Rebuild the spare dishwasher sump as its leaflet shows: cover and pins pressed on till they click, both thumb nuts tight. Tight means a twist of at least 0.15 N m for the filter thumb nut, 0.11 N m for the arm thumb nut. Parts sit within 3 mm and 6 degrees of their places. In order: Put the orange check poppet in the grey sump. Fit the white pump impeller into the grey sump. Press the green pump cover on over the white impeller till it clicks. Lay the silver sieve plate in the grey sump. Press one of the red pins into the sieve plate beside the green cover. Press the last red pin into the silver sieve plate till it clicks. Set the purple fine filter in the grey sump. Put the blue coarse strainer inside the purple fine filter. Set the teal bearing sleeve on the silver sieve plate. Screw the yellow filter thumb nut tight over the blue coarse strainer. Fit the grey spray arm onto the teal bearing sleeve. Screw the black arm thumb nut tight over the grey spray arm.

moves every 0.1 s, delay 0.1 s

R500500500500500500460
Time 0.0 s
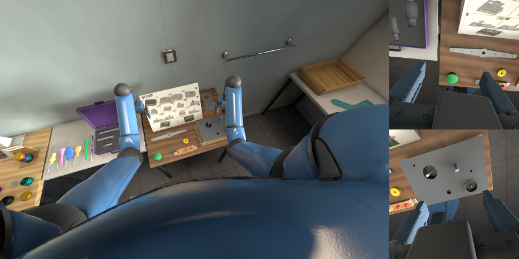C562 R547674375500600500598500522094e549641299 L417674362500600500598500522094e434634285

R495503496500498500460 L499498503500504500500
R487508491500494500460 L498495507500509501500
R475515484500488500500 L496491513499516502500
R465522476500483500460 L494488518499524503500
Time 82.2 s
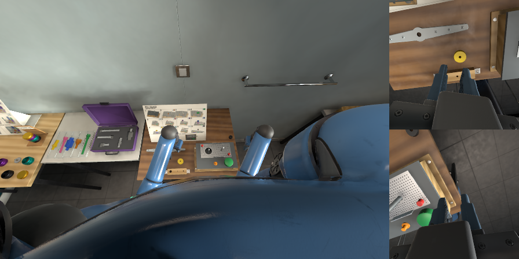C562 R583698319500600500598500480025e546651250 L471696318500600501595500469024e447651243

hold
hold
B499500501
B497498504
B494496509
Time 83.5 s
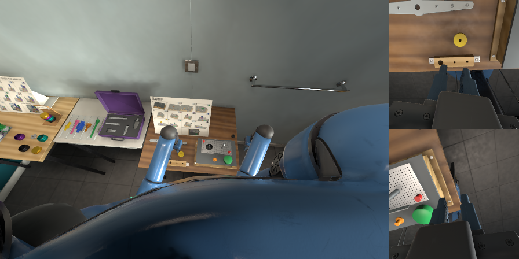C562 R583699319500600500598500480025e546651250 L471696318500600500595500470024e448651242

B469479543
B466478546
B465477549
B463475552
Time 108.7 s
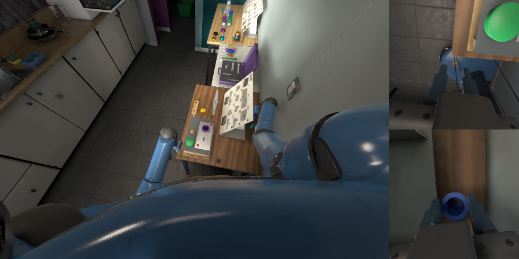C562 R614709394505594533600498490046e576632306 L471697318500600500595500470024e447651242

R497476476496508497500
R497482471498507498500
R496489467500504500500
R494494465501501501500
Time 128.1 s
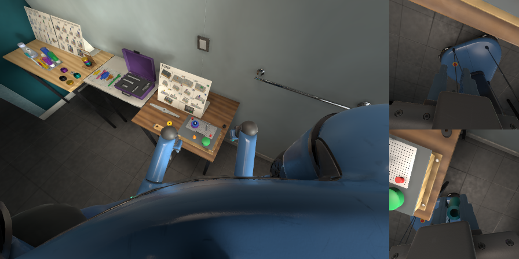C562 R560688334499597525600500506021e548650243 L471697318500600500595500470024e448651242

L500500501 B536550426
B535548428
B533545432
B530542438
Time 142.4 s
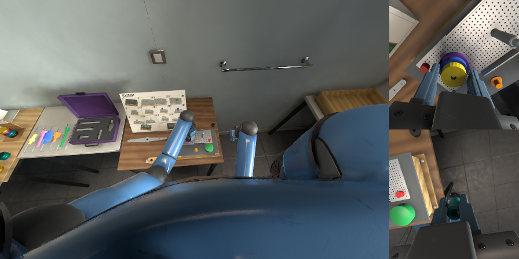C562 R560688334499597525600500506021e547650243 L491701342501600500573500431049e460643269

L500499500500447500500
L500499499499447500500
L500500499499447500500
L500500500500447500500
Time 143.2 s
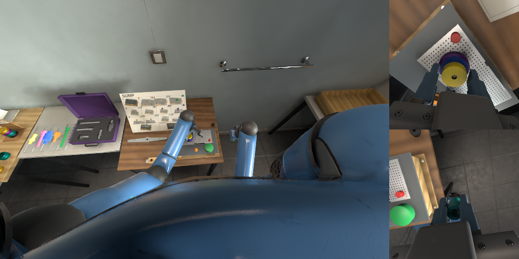C562 R560688334499597525600500506021e547650243 L491700342500600500564500577049e460643269

L500500500500447500500
L500500500500447500500
L500499500500447500500
L500499500500446500500
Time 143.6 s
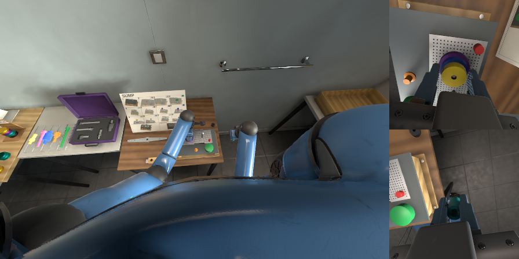C562 R560688334499597525600500506021e547650243 L491700342500600500488500599049e460643269

L500500500500447500500
L500500499500452500500
L500500499500472500500
L500500500500491500500
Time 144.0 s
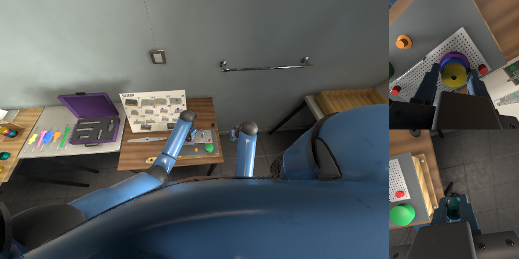C562 R560688334499597525600500506021e547650243 L491700342501600500424500565049e460643269

hold
hold
L500499500500501500460
L500499500500500500460
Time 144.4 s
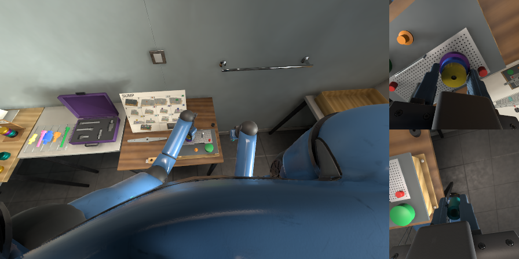C562 R560688334499597525600500506021e547650243 L491700342501600500422500563049e460643269

L500500500500500500460
hold
hold
L500499500500500500461
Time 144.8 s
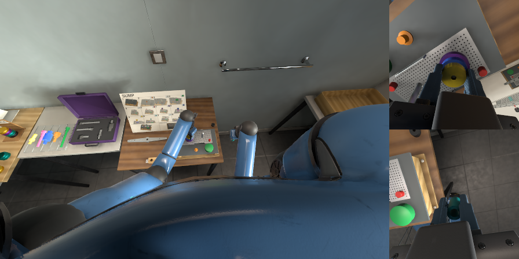C562 R560688334499597525600500506021e547650243 L491700342501600500423500563039e460643269

L500499500500505500500
L500499500500525500500
L500499500500544500500
L500499500500552500500
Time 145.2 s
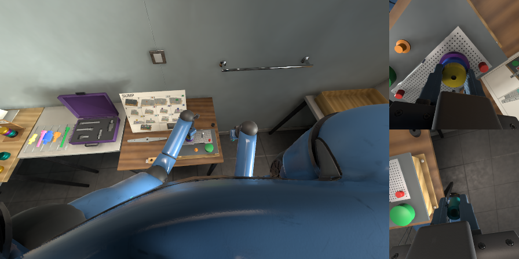C562 R560688334499597525600500506021e547650243 L491700342500600500442500581039e460643269

L500499499500553500500
L500499499500553500500
L500499499500553500500
L500499499500553500500
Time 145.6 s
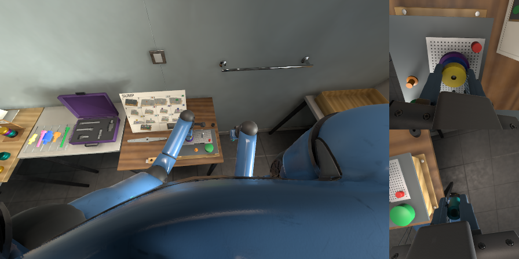C562 R560688334499597525600500506021e547650243 L491700342500600500519500598039e460643269

L500499499500553500500
L500499499500553500500
L500500499500553500500
L500500499500554500500
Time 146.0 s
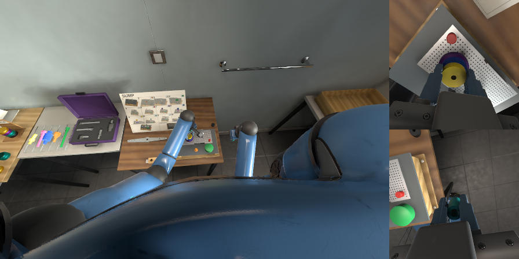C562 R560688334499597525600500506021e547650243 L491701342500600500584500554039e460643269

L500500499500553500500
L500500499500553500500
L500500499500553499500
L500500499500553499500
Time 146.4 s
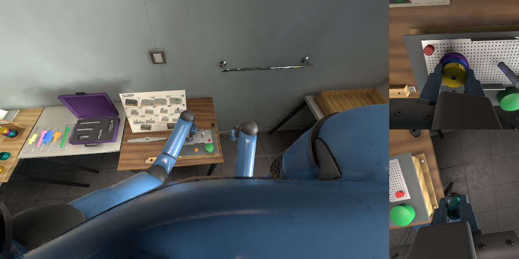C562 R560688334499597525600500506021e547650243 L491701342500600500597500475039e460643269

L500500499500553500500
L500500499500553500500
L500500499500553500500
L500500499500554500500
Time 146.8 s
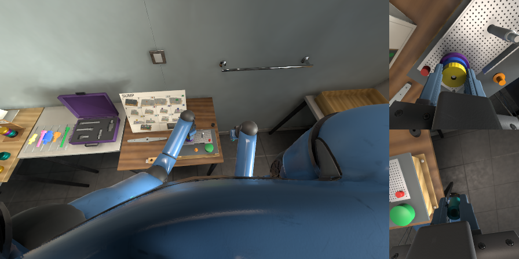C562 R560688334499597525600500506021e547650243 L491701342500600500548500412039e460643269

L500500499499553500500
L500500499499553500500
L499500499499553500500
L499500499499553500500
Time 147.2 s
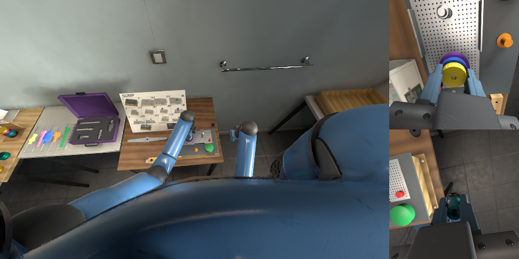C562 R560688334499597525600500506021e547650243 L491701343500600500469500405039e460643269

L500500499499553500500
L500500499500553500500
L500500499500553500500
L500500500500553500500
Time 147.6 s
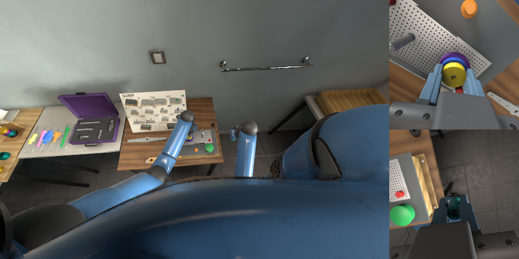C562 R560688334499597525600500506021e547650243 L491701342500600500410500457039e460643269

L500500500500548500500
L500500500500528500500
L500500500500509500500
hold
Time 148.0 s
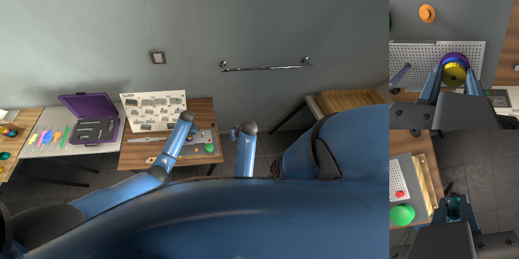C562 R560688334499597525600500506021e547650243 L491701342500600500401500512039e460643269

hold
L500500500500500500510
hold
hold
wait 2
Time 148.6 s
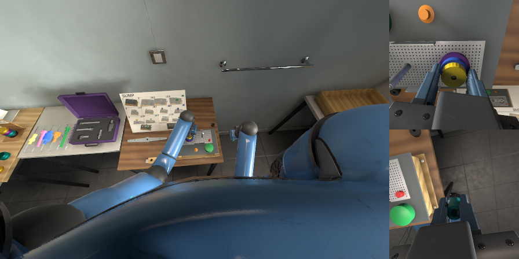C562 R560688334499597525600500506021e547650243 L491701342500600500401500512049e460643269

hold
L500499500500495500500
L500499500500475500500
L500499500500456500500
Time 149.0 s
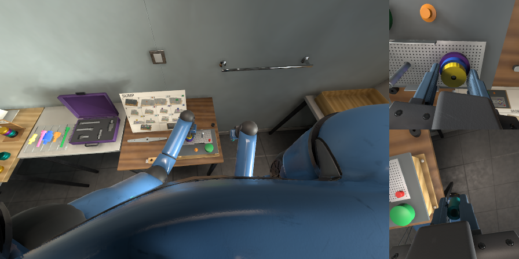C562 R560688334499597525600500506021e547650243 L491701342500600500400500504049e460643269

L500500499500448500500
L500500499500447500500
L500500500500447500500
L500500500499447500500
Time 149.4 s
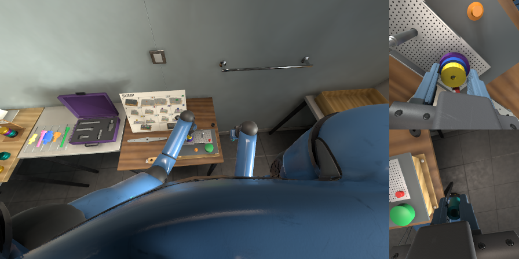C562 R560688334499597525600500506021e547650243 L491701342500600500427501432049e460643269

L500500500499447500500
L500499500500447500500
L500499500500447500500
L500500500500447500500
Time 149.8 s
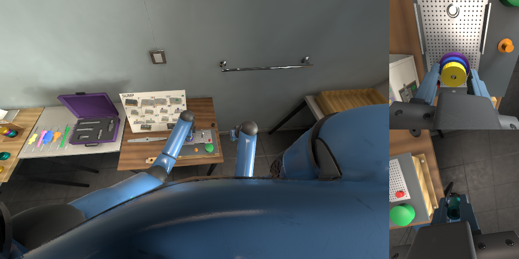C562 R560688334499597525600500506021e547650243 L491701342500600500500500400049e460643269

L500500500500447500500
L500500500500446500500
L500500500500447500500
L500500499499447500500
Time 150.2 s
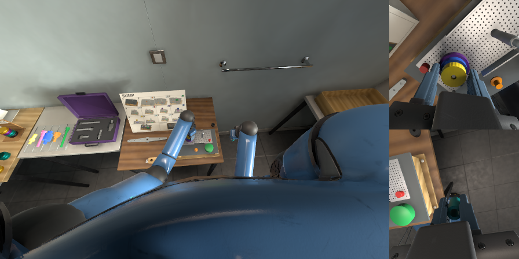C562 R560688334499597525600500506021e547650243 L491701343500600500573500432049e460643269

L500500499499447500500
L500499500500447500500
L500499500500447500500
L500500500500447500500
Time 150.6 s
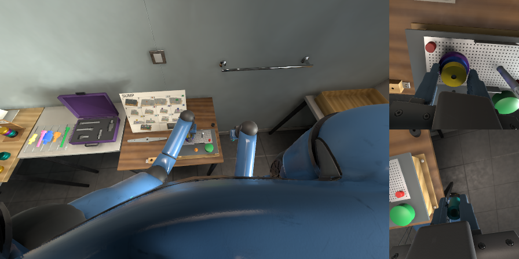C562 R560688334499597525600500506021e547650243 L491701342500600500600500506049e460643269

L500500500500447500500
L500499500500447500500
L500500500500447500500
L500500500500447500500
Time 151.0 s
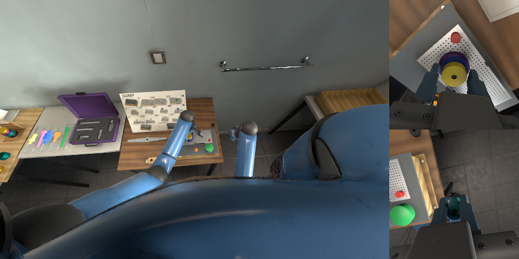C562 R560688334499597525600500506021e547650243 L491701342500600500564500577049e460643269

L500500500500447500500
L500499500500447500500
L500500500500447500500
L500500500500447500500
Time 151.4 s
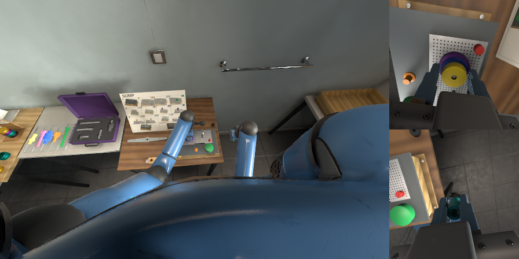C562 R560688334499597525600500506021e547650243 L491701342500600500487500599049e460643269

L500500500500447500500
L500499500500452500500
L500499500500472500500
L500500499500491500500
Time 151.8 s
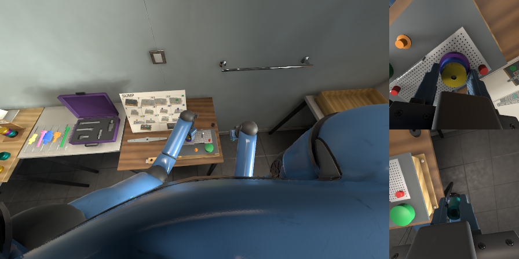C562 R560688334499597525600500506021e547650243 L491701342500600500424500566049e460643269

hold
L500500500
L500499500500501500460
L500499500500500500460
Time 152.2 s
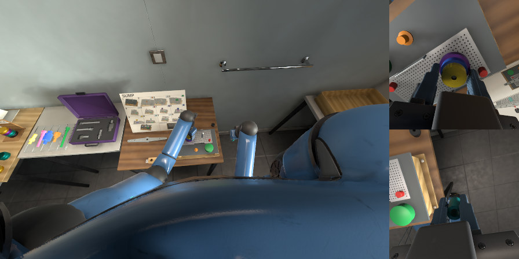C562 R560688334499597525600500506021e547650243 L491701342500600500422500563049e460643269

L500500500500500500460
hold
L500500500500500500490
L500500500500500500490
L500500500500505500490
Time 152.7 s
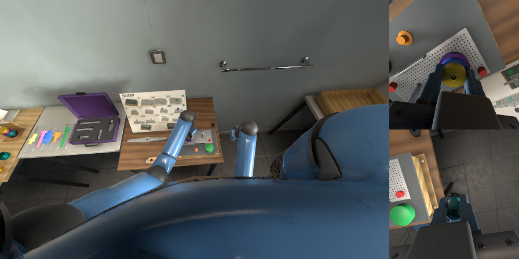C562 R560688334499597525600500506021e547650243 L491701342500600500422500563039e460643269

L500500500500525500500
L500500500500544500500
L500500500500552500500
L500500499500553500500
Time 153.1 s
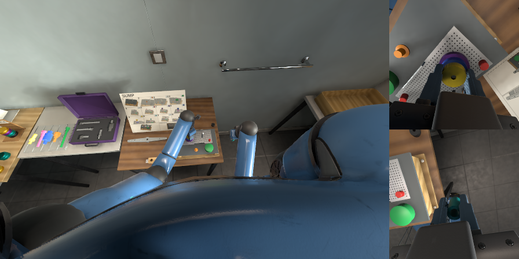C562 R560688334499597525600500506021e547650243 L491701342500600500450500586039e460643269

L500500499500553500500
L500500499500553500500
L500500499500553500500
L500500499500553500500
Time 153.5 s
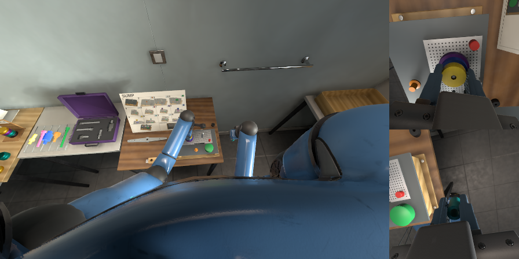C562 R560688334499597525600500506021e547650243 L491701342500600500529500596039e460643269

L500500499500554500500
L500500499500553500500
L500500499500553500500
L500500499500553500500
